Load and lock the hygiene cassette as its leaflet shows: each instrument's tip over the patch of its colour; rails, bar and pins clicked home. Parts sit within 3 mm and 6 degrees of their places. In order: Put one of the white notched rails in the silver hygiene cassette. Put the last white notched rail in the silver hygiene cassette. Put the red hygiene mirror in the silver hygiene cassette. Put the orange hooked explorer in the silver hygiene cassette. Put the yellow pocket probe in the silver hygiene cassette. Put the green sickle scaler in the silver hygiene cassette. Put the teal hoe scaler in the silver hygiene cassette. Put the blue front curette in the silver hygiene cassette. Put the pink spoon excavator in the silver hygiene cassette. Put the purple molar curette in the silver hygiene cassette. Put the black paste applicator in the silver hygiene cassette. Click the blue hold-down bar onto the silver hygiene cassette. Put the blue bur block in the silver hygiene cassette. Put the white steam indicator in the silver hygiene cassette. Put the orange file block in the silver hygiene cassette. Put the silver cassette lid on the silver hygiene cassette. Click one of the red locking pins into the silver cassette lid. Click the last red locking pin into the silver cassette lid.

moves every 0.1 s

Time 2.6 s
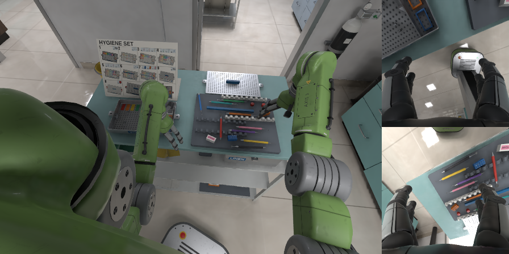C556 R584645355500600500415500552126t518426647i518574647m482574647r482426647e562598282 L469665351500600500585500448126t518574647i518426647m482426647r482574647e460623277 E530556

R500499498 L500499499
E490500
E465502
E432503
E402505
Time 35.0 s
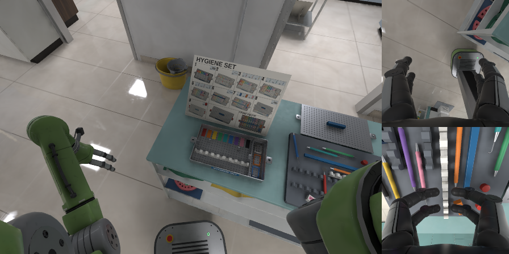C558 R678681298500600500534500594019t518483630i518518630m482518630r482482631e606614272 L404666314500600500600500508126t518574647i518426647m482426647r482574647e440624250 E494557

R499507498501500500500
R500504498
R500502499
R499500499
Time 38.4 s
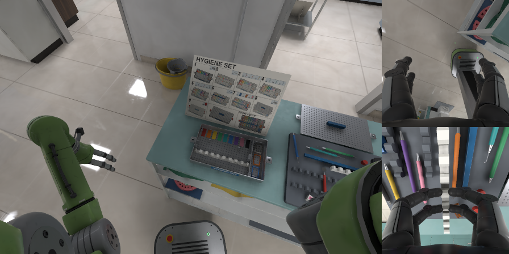C558 R672679302501600501533499594009t518488629i518513630m482513630r482488630e599619272 L404665314500600500600500508126t518574647i518426647m482426647r482574647e440624250 E494557

R446494528
R445497529
R444500530
R444500530
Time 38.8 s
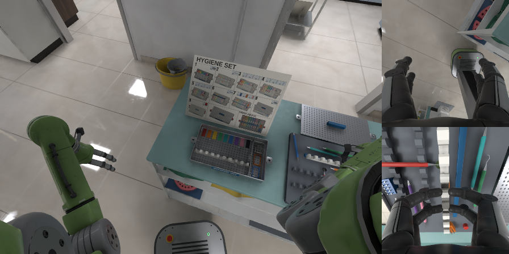C558 R650677314501600500533499594009t518488629i518513630m482513630r482488630e584628274 L405666314500600500600500508126t518574647i518426647m482426647r482574647e440624249 E494557

R445500529
R444500529
R444500528
R443499527
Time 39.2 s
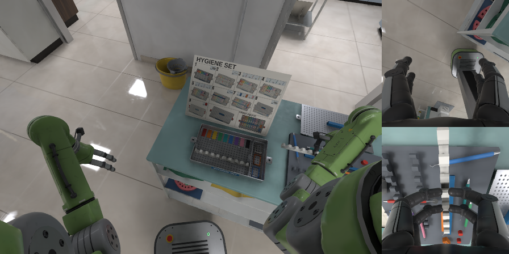C558 R627677327501600500533500594009t518488629i518513630m482513630r482488630e572633276 L405666314500600500600500508126t518574647i518426647m482426647r482574647e440624249 E494557

R442500524
R441500522500499501500
R441500518
R440499516
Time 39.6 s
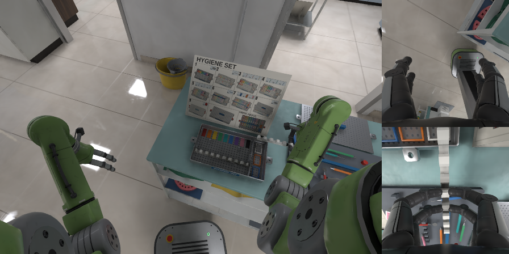C558 R603677337501600500532500595009t518488629i518513630m482513630r482488630e561636276 L405666314500600500600500508126t518574647i518426647m482426647r482574647e440624249 E494557

R439499513
R438499510
R438500507
R438500506
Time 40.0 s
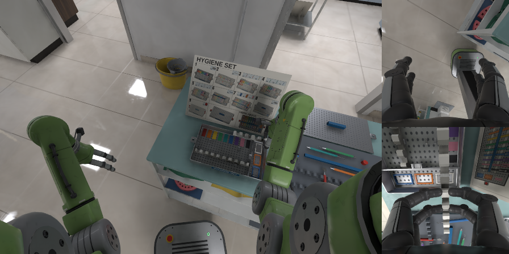C558 R578677342501600500532500595009t518488629i518513630m482513630r482488630e552638274 L405666314500600500600500508126t518574647i518426647m482426647r482574647e440624249 E494557

R438500505
R439500504
R444502504
R453505504
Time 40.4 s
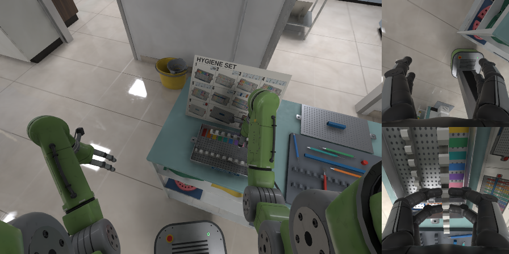C558 R556677345501600500532500595009t518488629i518513630m482513630r482488630e546640273 L405666314500600500600500508126t518574647i518426647m482426647r482574647e441624249 E494557

R467509502
R480512501
R491511500
R498508499
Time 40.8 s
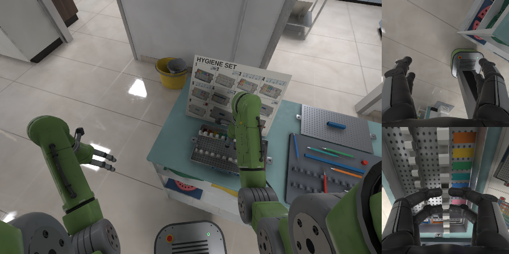C558 R543682346500600499532500595009t518488629i518513630m482513630r482488630e543642273 L405666314500600500600500508126t518574647i518426647m482426647r482574647e441624249 E494557

R500505499
hold
hold
hold
R501500499
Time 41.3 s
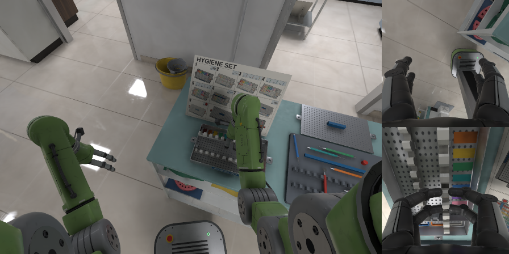C558 R543684346500600500532500595009t518488629i518513630m482513630r482488630e543642272 L405666314500600500600500508126t518574647i518426647m482426647r482574647e441624249 E494557

hold
R501503499501500500500
R501507499502500500500
R500513499502500500500
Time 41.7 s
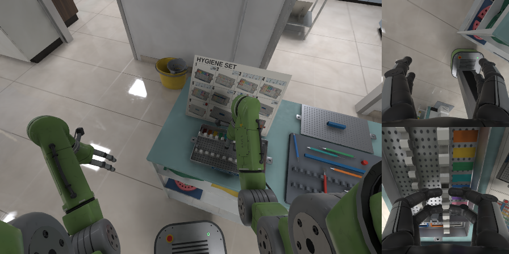C558 R543685346500600501532500595009t518488629i518513630m482513630r482488630e543643271 L405666314500600500600500508126t518574647i518426647m482426647r482574647e441624249 E494557

R500516499502500500500
R500516499
R500514499
R501511499
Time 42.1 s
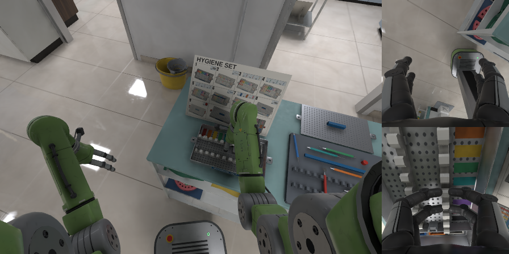C558 R543692347500600502532498595009t518488629i518513630m482513630r482488630e543644269 L405666314500600500600500508126t518574647i518426647m482426647r482574647e441624249 E494557

R501508499
hold
hold
hold
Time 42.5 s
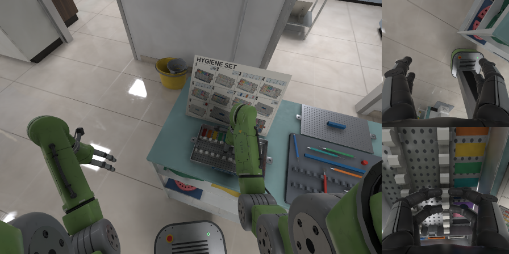C558 R543695347500600502532498595009t518488629i518513630m482513630r482488630e543645269 L405666314500600500600500508126t518574647i518426647m482426647r482574647e441624249 E494557

hold
hold
R501500499
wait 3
R501501499
R501503499
R501505499
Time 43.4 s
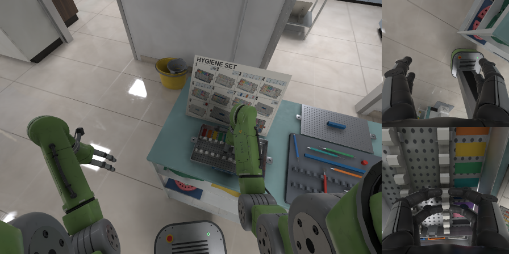C558 R544695347500600503532498595009t518488629i518513630m482513630r482488630e544645269 L405666314500600500600500508126t518574647i518426647m482426647r482574647e441624250 E494557

R501507499
R501509499
R501510499
R501512499
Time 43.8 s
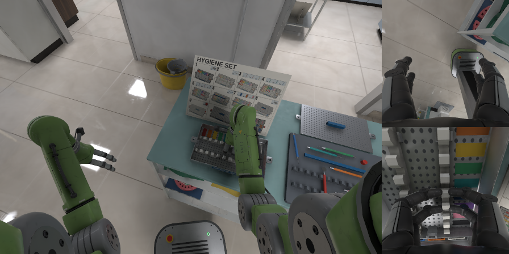C558 R544695348500600503532497595009t518488629i518513629m482513629r482488629e544645270 L405666315500600500600500508126t518574647i518426647m482426647r482574647e441624251 E494557

R501514499
R501500500
hold
hold
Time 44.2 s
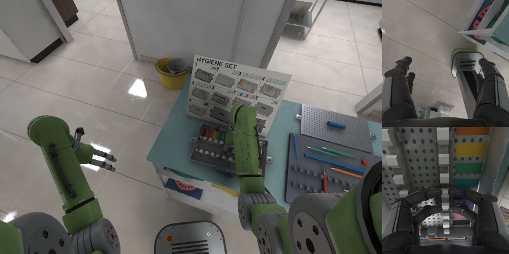C558 R543695347500600502532498595009t518488629i518512629m482513630r482487630e543645269 L405666314500600500600500508126t518574647i518426647m482426647r482574647e441624249 E494557

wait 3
R501501499
Rt500510493i500483489m500482489r500518489
Rt500504498i500493497m500493497r500507497
Rt500499500i500500501m500500501r500500501
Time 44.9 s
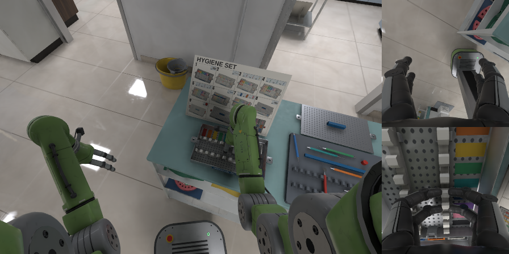C558 R543695347500600503532498595009t518487629i518512629m482513630r482487630e543645269 L405666314500600500600500508126t518574647i518426647m482426647r482574647e441624250 E494557

Ri500501500m500501500r500499500
Rt500498500i500502500m500502500r500498500
Rt500498500i500502500m500502500r500498500
Rt500496500i500504500m500504500r500497500
Rt500497500r500497500
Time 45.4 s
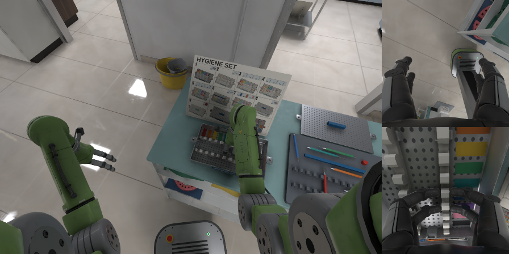C558 R543696347500600502532498595017t518483629i518516630m482516630r482484630e543645269 L405666314500600500600500508126t518574647i518426647m482426647r482574647e441624249 E494557

hold
Rt500499501
R500498499
R500496499r500499500
R500493499i500501501
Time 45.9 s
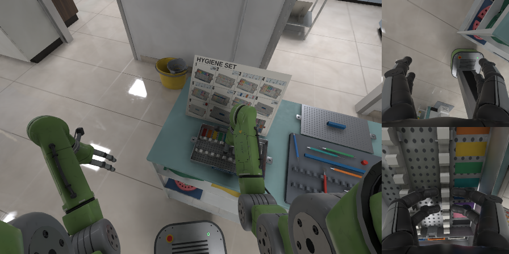C558 R543695347500600503532498595020t518482630i518518630m482518630r482482630e543645269 L405666314500600500600500508126t518574647i518426647m482426647r482574647e441624249 E494557

R500488499r500499501
R501481499
R506471499500498500500
R514464499500495500500t500503501i500497500m500498501r500503500
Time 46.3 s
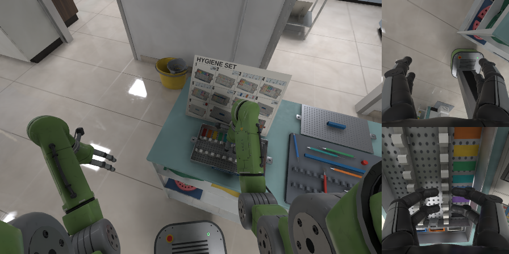C558 R544689346500600503532497595021t518482630i518519631m482518630r482481631e544644270 L405666314500600500600500508126t518574647i518426647m482426647r482574647e441624249 E494557

R532470498499488500500t500502500i500497499m500498500r500503499
R550480498499481500500t500507496i500489494m500490495r500511494
R560491497499477500500t500500499i500499500m500499500r500501500
R563497497499475499500t500504498i500493497m500493497r500507497
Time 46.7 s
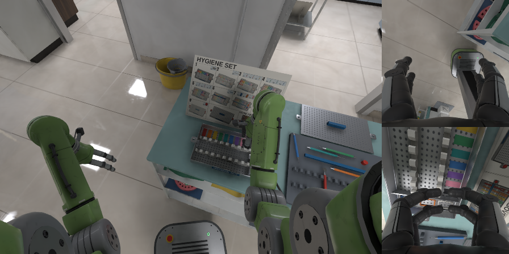C558 R559678346499600503512497599010t518486628i518512628m482513628r482488628e548640273 L405666314500600500600500508126t518574647i518426647m482426647r482574647e441624249 E494557

R564500495499474499500t500499503i500503503m500502503r500497503
R564499491499474499500t500501500i500497499m500497499r500503499
R561499484499474499500t500499501i500503502m500503502r500497502
R559499478500473498500t500499501
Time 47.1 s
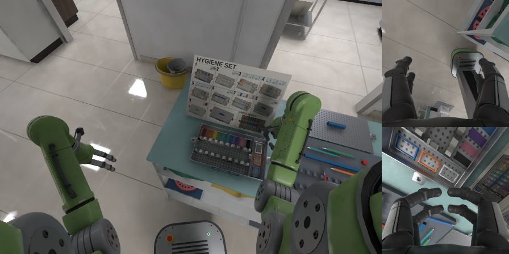C558 R588678341498600501470498595009t518487629i518511629m482511629r482489629e556637275 L405666314500600500600500508126t518574647i518426647m482426647r482574647e440624249 E494557

R556500470500473498500i500503502
R552500463499473499500
R547500457499473499500
R543499453500474499500
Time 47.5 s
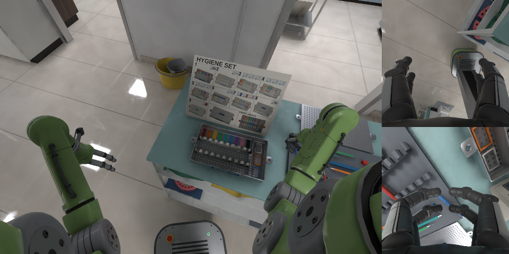C558 R610678327498600501436498577012t518486631i518514631m482514630r482486630e562635270 L405666314500600500600500508126t518574647i518426647m482426647r482574647e440624249 E494557

R539500449499475498500
R536500448499475498500
R532501452499477499500
R528502458499481499500
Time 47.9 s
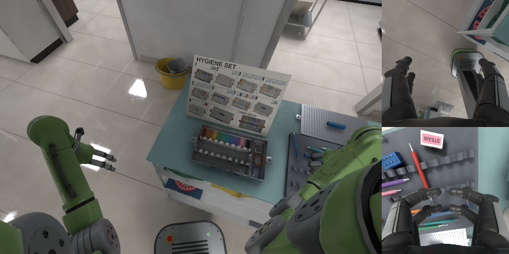C558 R625678306499600501413499550012t518486631i518514631m482514630r482486630e564634264 L405666314500600500600500508126t518574647i518426647m482426647r482574647e440624250 E494557

R521506469499486499500
R513509479499490499500
R506509489
R502507496
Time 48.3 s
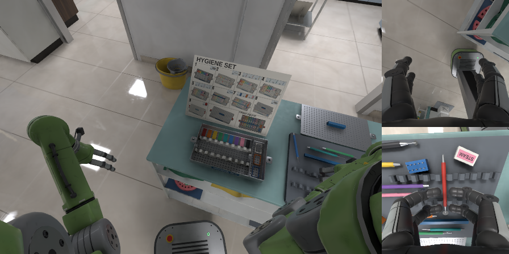C558 R631681297500600500407500536012t518486631i518514631m482514630r482486630e564634261 L405666314500600500600500508126t518574647i518426647m482426647r482574647e440624250 E494557

R500505499
hold
R499501499
hold
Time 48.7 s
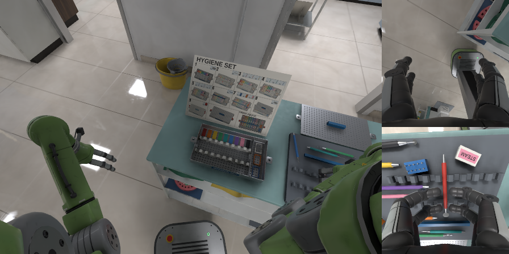C558 R631683297500600500407500536012t518486631i518514631m482514630r482486630e564635261 L405666314500600500600500508126t518574647i518426647m482426647r482574647e440624250 E494557

hold
R500499499
R500500499
R500504499501499500500
R501509499
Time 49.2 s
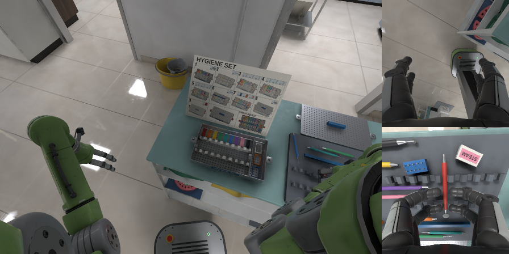C558 R631684297500600500407500536012t518486631i518514631m482514630r482486630e564635261 L405666314500600500600500508126t518574647i518426647m482426647r482574647e440624250 E494557

R501513499
R500515499
R500512499500500500500
R500508499
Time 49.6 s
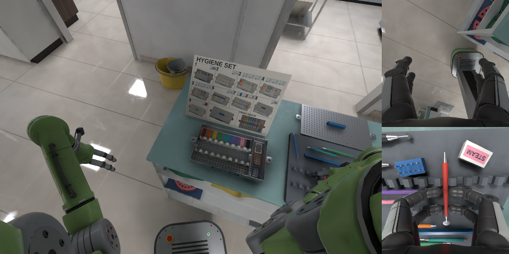C558 R632689297500600500407500536012t518486631i518514631m482514630r482486630e564637261 L405666314500600500600500508126t518574647i518426647m482426647r482574647e440624250 E494557

R499504499
hold
hold
Rt500504500i500497500m500498501r500502501
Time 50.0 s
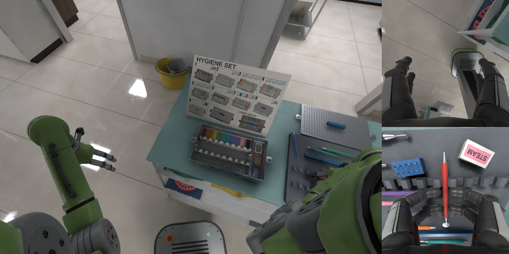C558 R632691297500600500407500536012t518486631i518514631m482514630r482486630e564637261 L405666314500600500600500508126t518574647i518426647m482426647r482574647e440624250 E494557

Rt500506500i500495500m500495501r500504501
Ri500495500m500495500r500505500
Rt500504500i500495500m500494500r500505500
Rt500499500i500500499m500499500r500503500
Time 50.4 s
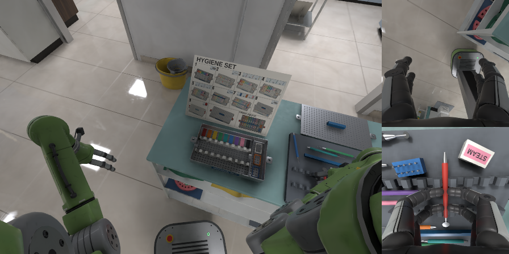C558 R632690297500600500407500536004t518490631i518511631m482510632r482490631e564637261 L405666314500600500600500508126t518574647i518426647m482426647r482574647e440624250 E494557

Rt500501498i500496497m500496497r500503498
Rt500503496i500493495m500493495r500506495
R500500499t500505497i500492496m500492495r500508495
hold
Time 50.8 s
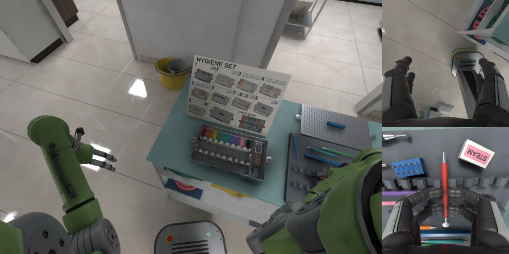C558 R632691297500600500407500536005t518490630i518510630m482510631r482490631e564637261 L405666314500600500600500508126t518574647i518426647m482426647r482574647e440624250 E494557

hold
R500492499t500504497
R499483500
R495473504501500501500
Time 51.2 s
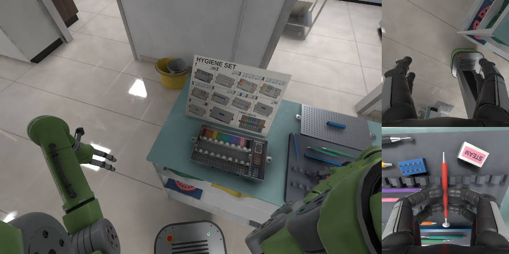C558 R631687297500600500407500536004t518490631i518510631m482510631r482490631e564636261 L405666314500600500600500508126t518574647i518426647m482426647r482574647e440624250 E494557

R488469512
R476476525500499502500
R465486537501499503500
R459494543501500504500
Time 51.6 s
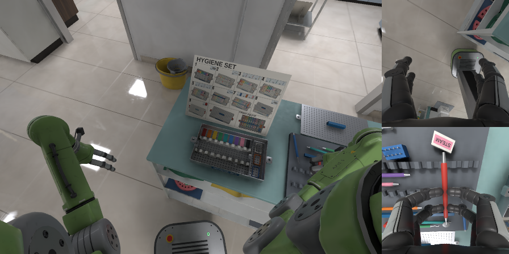C558 R623678307498600501406498535004t518490630i518510631m482510631r482490631e563633263 L405666315500600500600500508126t518574647i518426647m482426647r482574647e440624250 E494557

R458498545501500504500
R459500545502499505500
R458499545502499505500
R457499543502500504500
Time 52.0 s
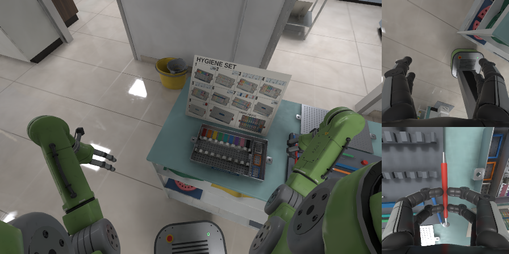C558 R603677329492600502406491534004t518490630i518510631m482510631r482490631e561634269 L405666314500600500600500508126t518574647i518426647m482426647r482574647e440624249 E494557

R455499541502500504500
R452499537502499504500
R449498533503499505500
R446499527503500505500
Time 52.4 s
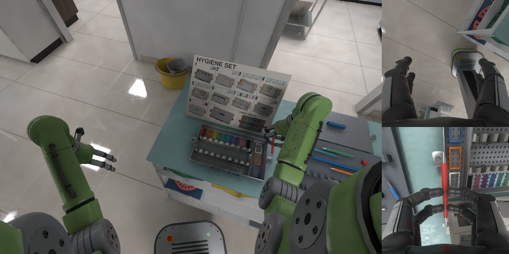C558 R583677344486599505407485533004t518490630i518510631m482510631r482490631e558634275 L405666314500600500600500508126t518574647i518426647m482426647r482574647e440624249 E494557

R443499521502500505500
R441499514502500504500
R439499508502500504500
R439499503502499505500
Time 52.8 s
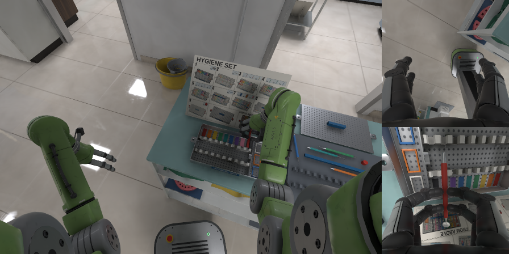C558 R558677351482598507408480533004t518490630i518510631m482510631r482490631e551637275 L405666314500600500600500508126t518574647i518426647m482426647r482574647e440624249 E494557

R439499499502499505500
R439500497502500505500
R439500496502500505500
R439500496501499505500
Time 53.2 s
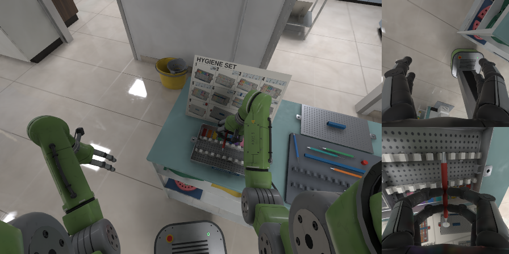C558 R533677351476597509409474531004t518490630i518510631m482510631r482490631e545640272 L405666314500600500600500508126t518574647i518426647m482426647r482574647e441624249 E494557

R440500496501499504500
R445503496502500504500
R453506497502500504500
R468511497
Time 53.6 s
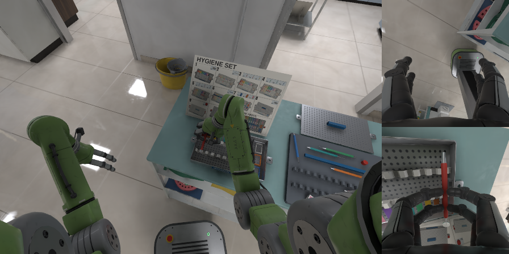C558 R511679350472596510409470530004t518490630i518510631m482510631r482490631e541641271 L405666314500600500600500508126t518574647i518426647m482426647r482574647e441624249 E494557

R483514498
R494513499
R499509500
R501505500
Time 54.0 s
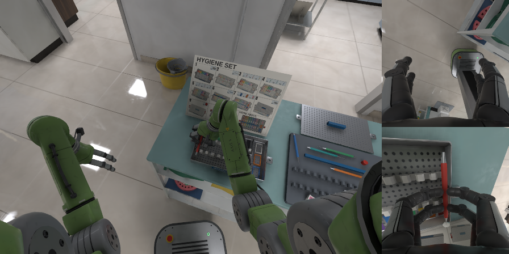C558 R508684350471595510410470530004t518490630i518510631m482510631r482490631e540643270 L405666314500600500600500508126t518574647i518426647m482426647r482574647e441624249 E494557

R501503499500500501500
Rt500504498i500494497m500492495r500509495
hold
hold
R500503500
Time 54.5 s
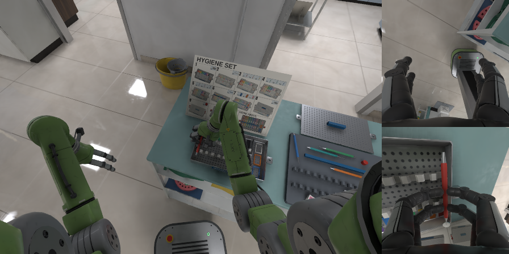C558 R508685350471595510410469530004t518490630i518510631m482510631r482490631e540643269 L405666314500600500600500508126t518574647i518426647m482426647r482574647e441624249 E494557

R500507500499500500500
R501510500
R501511500
R500509499
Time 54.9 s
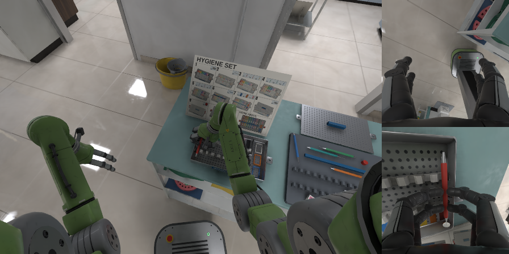C558 R508690350471595509410469531004t518490630i518510631m482510631r482490631e540643270 L405666314500600500600500508126t518574647i518426647m482426647r482574647e441624249 E494557

R500507499t500503499i500495498m500494497r500506496
Rt500501500i500498500m500498499r500502499
Rt500499500i500501500m500501500r500499500
Rt500498500i500502500m500502500r500499500
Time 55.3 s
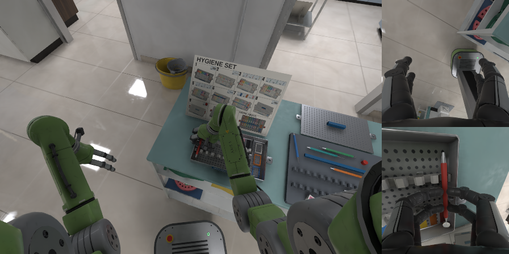C558 R508691350471595509410469531005t518489631i518510631m482510631r482489631e540643269 L405666314500600500600500508126t518574647i518426647m482426647r482574647e441624249 E494557

Rt500497500i500503500m500503500r500498500
Rt500497500i500503500m500504500r500497500
Ri500504500r500497500
Rm500504501
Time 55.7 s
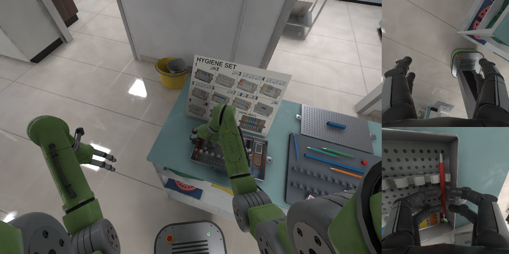C558 R508691350471595509410469531011t518486631i518514631m482513630r482486631e540643269 L405666314500600500600500508126t518574647i518426647m482426647r482574647e441624249 E494557

Ri500503500
hold
hold
Rm500502501
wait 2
R500497499
R500493499
R500487499i500499500r500499500
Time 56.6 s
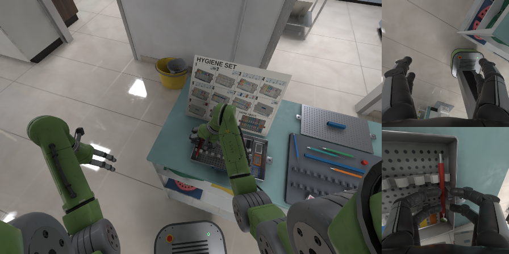C558 R508690350470595509410469531013t518486631i518515631m482515631r482486631e540643269 L405666314500600500600500508126t518574647i518426647m482426647r482574647e441624249 E494557

R502482499m500499500
R511476500499497500500m500499499
R523472501499494499500t500498500i500501500m500500499r500498500
R541479503499488498500
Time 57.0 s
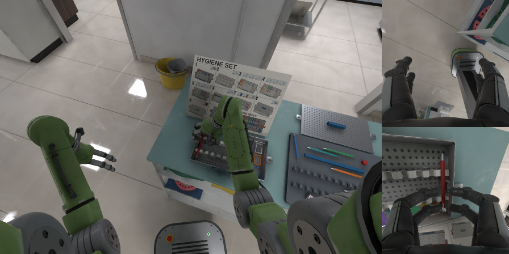C558 R511682350470595508409469528013t518486631i518514631m482515631r482485631e541641272 L405666314500600500600500508126t518574647i518426647m482426647r482574647e441624249 E494557

R555490504499484496500m500501500
R562497505499482496500
R564499505500481496500
R564500504500481495500
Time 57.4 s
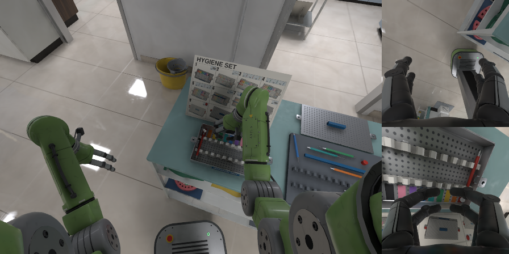C558 R537677352474596501404474504016t518484631i518516631m482516631r482484631e546637277 L405666314500600500600500508126t518574647i518426647m482426647r482574647e441624249 E494557

R564500503500482495500
R564500501500482495500
R564499499501481495500
R563499496501481495500
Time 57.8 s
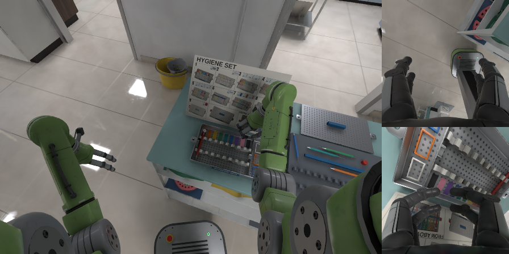C558 R563678352480598495405479478016t518484631i518516631m482516631r482484631e554631283 L405666314500600500600500508126t518574647i518426647m482426647r482574647e441624249 E494557

R563499493501481495500
R563500489502481495500
R563500486502481496500
R561499483502481496500e520487499 Le500501501
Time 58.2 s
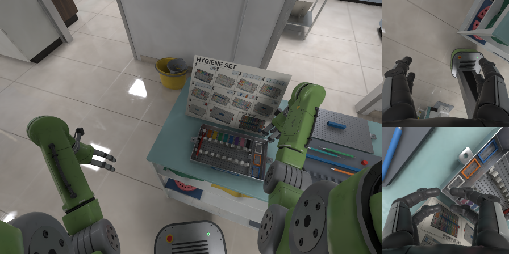C558 R586678348486599493412484456016t518484631i518516631m482516631r482484631e562627284 L405666314500600500600500508126t518574647i518426647m482426647r482574647e440624249 E494557

R560499480502481496500
R559499477503481496500
R560500475503481496500
R559500475503482496500
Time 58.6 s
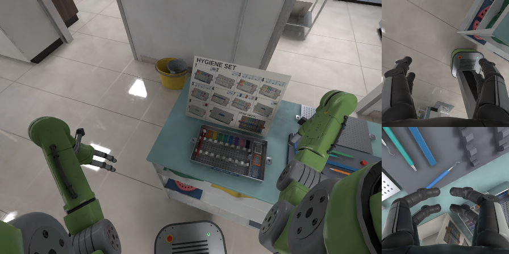C558 R611679340492599494426490433016t518484631i518516631m482516631r482484631e570624283 L405667314500600500600500508126t518574647i518426647m482426647r482574647e440626249 E494557

R558500475503482496500
R558500475503482497500
R558499475503482497500
R552501477503483497500
